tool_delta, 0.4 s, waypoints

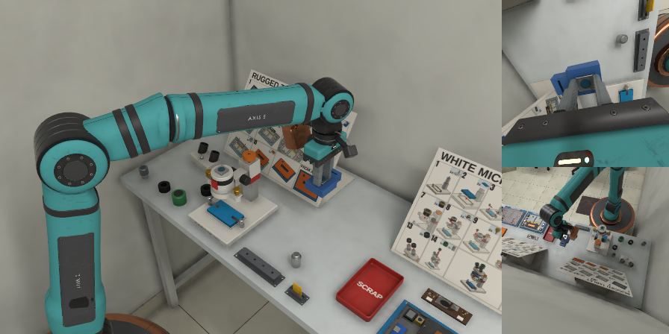R 159 731 874, -1 100 0, -71 0 -71, 29. Base. Camera 934, -2 62 78, 100 3 0

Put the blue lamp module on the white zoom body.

R476541470500500557471 B500500500
